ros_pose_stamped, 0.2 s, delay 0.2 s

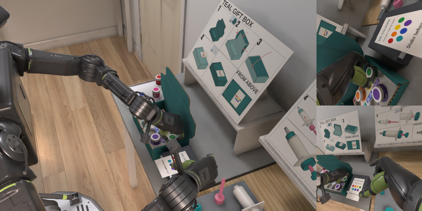R 509 -319 226, 5 74 -67, 100 -8 -1, 64, tips 15 -6 124, 16 101 125, 6 44 74, -10 40 66, -21 39 59. L 555 -77 46, 12 24 -96, -91 42 -1, 20, tips 14 -23 124, 15 -70 125, 7 -45 63, -10 -42 56, -22 -42 51. Base. Camera 227 -794 951, 26 68 -68, 93 -36 -1
right_pose: {position: {x: 0.5092, y: -0.3187, z: 0.2259}, orientation: {x: -0.671, y: -0.619, z: -0.298, w: 0.279}}
right_gripper: {position: 0.0635}
right_thumb: {thumb_x: 0.0153, thumb_y: -0.0063, thumb_z: 0.1241}
right_index: {index_x: 0.0156, index_y: 0.1005, index_z: 0.1251}
right_middle: {middle_x: 0.0059, middle_y: 0.0438, middle_z: 0.0743}
right_ring: {ring_x: -0.0099, ring_y: 0.0402, ring_z: 0.0665}
right_little: {little_x: -0.0210, little_y: 0.0386, little_z: 0.0593}
left_pose: {position: {x: 0.5555, y: -0.0773, z: 0.0457}, orientation: {x: -0.535, y: 0.833, z: 0.071, w: 0.117}}
left_gripper: {position: 0.0197}
left_thumb: {thumb_x: 0.0144, thumb_y: -0.0226, thumb_z: 0.1241}
left_index: {index_x: 0.0145, index_y: -0.0700, index_z: 0.1255}
left_middle: {middle_x: 0.0068, middle_y: -0.0448, middle_z: 0.0627}
left_ring: {ring_x: -0.0097, ring_y: -0.0422, ring_z: 0.0563}
left_little: {little_x: -0.0220, little_y: -0.0421, little_z: 0.0511}
base: {forward: 0.0000, left: 0.0000, turn_left: 0.000}

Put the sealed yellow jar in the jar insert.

right_pose: {position: {x: 0.5094, y: -0.3185, z: 0.2260}, orientation: {x: -0.671, y: -0.619, z: -0.298, w: 0.279}}
right_gripper: {position: 0.0636}
right_thumb: {thumb_x: 0.0151, thumb_y: -0.0073, thumb_z: 0.1240}
right_index: {index_x: 0.0155, index_y: 0.1004, index_z: 0.1252}
right_middle: {middle_x: 0.0059, middle_y: 0.0438, middle_z: 0.0742}
right_ring: {ring_x: -0.0101, ring_y: 0.0405, ring_z: 0.0658}
right_little: {little_x: -0.0207, little_y: 0.0386, little_z: 0.0593}
left_pose: {position: {x: 0.5556, y: -0.0768, z: 0.0452}, orientation: {x: -0.535, y: 0.833, z: 0.071, w: 0.117}}
left_gripper: {position: 0.0244}
left_thumb: {thumb_x: 0.0145, thumb_y: -0.0195, thumb_z: 0.1242}
left_index: {index_x: 0.0146, index_y: -0.0742, index_z: 0.1255}
left_middle: {middle_x: 0.0068, middle_y: -0.0438, middle_z: 0.0686}
left_ring: {ring_x: -0.0097, ring_y: -0.0412, ring_z: 0.0603}
left_little: {little_x: -0.0220, little_y: -0.0410, little_z: 0.0531}
base: {forward: 0.0001, left: 0.0000, turn_left: 0.000}
